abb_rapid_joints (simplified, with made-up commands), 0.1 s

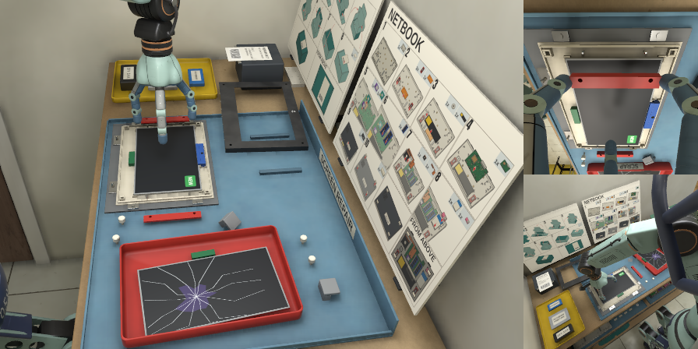R joints -37 20 101 -15 57 82, 371 250 64, -2 -15 -99, 80 -59 7, 121, tips 0 -60 151, 59 38 148, -64 37 147. Torso joints 149. Base. Camera 297 -645 662, 25 73 -64, 96 -28 6
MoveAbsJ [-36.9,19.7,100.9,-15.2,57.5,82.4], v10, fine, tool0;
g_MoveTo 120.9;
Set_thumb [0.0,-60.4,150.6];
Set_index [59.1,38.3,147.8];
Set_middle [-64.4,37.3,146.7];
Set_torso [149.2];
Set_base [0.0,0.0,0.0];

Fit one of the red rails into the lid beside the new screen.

MoveAbsJ [-37.9,22.3,99.2,-14.7,56.3,83.3], v200, fine, tool0;
g_MoveTo 106.3;
Set_thumb [0.0,-52.1,151.0];
Set_index [51.7,29.5,149.7];
Set_middle [-64.7,37.6,146.7];
Set_base [0.0,0.2,0.0];
